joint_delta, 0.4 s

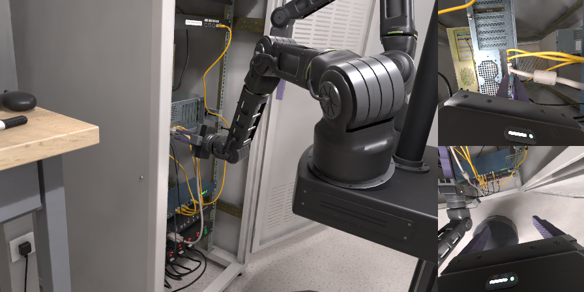R joints 4 6 -4 117 -23 57 5, 428 -300 888, 0 0 -100, 0 -100 0, 110. L joints -40 91 -18 81 31 -67 63, 688 -124 732, 98 -17 -7, -1 32 -95, 13. Torso joints 477. Camera -50 819 1111, 49 -81 -33, -84 -54 8

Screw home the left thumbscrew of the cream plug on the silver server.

R500500500500500501500500 L610492618481404461874500
